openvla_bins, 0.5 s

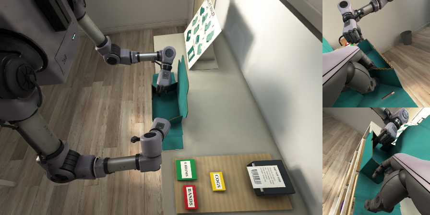R -10 114 790, 9 42 91, 22 -89 39, 34, tips 15 10 124, 23 76 126, 5 43 74, -11 40 66, -27 38 60. L -16 -87 934, -17 68 71, 8 -71 70, 0, tips 11 -46 121, 21 -52 125, 5 -45 63, -12 -43 56, -28 -40 50. Base. Camera 1559, -8 -55 -83

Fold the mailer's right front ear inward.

128 128 128 128 128 128 113 128 128 128 128 134 128 128 128 128 128 128 128 128 128 128 128 129 130 128 128 128 0 128 128 128 128 128 128 128 128 128 128 128 128 128 128 128 128 128 128
